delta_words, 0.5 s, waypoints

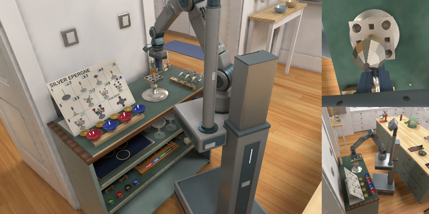R -60 660 1413, -3 100 -4, -69 1 72, 11. Base. Camera 839, -4 55 83, 100 7 0

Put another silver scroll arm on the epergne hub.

R up 4 tipaway 0 open 19 B499500500
